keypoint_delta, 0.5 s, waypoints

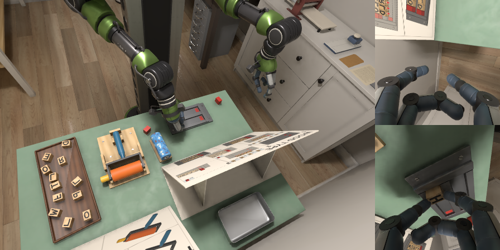R 56 680 437, 39 90 19, -11 -16 98, 0, tips 0 -19 146, 12 18 147, -12 -22 98. L 371 573 532, 26 88 -41, -34 48 81, 8, tips 0 24 146, 12 -23 147, -12 21 97. Base. Camera 719, 10 85 52, 99 -12 0

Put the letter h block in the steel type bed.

R500500500501503483498497517t500487499i500509499m500500500 L500500500501498497498502504t500500500i500500500m500500500 B500500500
